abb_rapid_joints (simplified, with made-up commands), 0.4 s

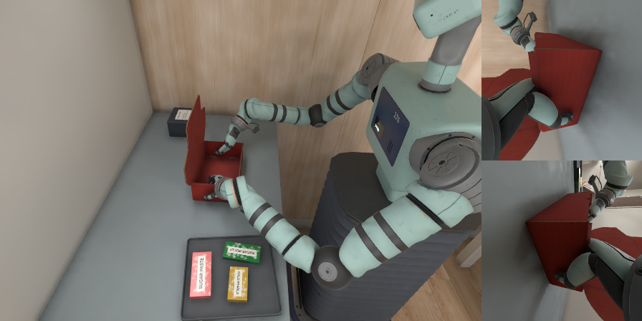R joints 25 28 -9 92 78 -68 -65, 558 -201 29, 65 -1 -76, 10 99 6, 3, tips 6 32 101, 14 46 103, 3 49 102. L joints 42 23 -38 84 62 -50 -48, 572 18 31, 66 -6 -75, -1 100 -9, 19, tips 12 -26 103, 18 -58 105, 3 -57 105. Torso joints 291. Base. Camera 440 638 720, 3 -75 -66, -100 -6 2
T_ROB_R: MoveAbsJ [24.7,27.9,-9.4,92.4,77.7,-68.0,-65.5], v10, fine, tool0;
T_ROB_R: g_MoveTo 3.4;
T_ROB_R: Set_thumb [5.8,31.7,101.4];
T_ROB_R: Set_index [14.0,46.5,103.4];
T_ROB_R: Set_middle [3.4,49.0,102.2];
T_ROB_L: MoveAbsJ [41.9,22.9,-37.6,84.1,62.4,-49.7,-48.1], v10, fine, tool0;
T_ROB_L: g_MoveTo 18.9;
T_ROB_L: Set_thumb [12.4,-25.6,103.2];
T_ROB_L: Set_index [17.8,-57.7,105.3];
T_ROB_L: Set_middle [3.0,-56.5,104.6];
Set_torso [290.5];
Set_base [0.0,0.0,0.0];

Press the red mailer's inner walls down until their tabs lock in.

T_ROB_R: MoveAbsJ [24.5,27.2,-9.2,90.5,78.0,-66.5,-68.9], v20, fine, tool0;
T_ROB_R: g_MoveTo 0.0;
T_ROB_R: Set_thumb [15.0,53.9,91.7];
T_ROB_R: Set_index [16.3,31.8,96.9];
T_ROB_R: Set_middle [3.6,46.2,101.0];
T_ROB_L: MoveAbsJ [41.8,22.6,-38.0,82.5,61.8,-48.8,-49.3], v30, fine, tool0;
T_ROB_L: g_MoveTo 0.0;
T_ROB_L: Set_thumb [15.0,-42.4,97.9];
T_ROB_L: Set_index [16.8,-42.1,100.9];
T_ROB_L: Set_middle [4.0,-49.5,102.6];
Set_torso [289.4];
Set_base [0.0,0.1,0.0];
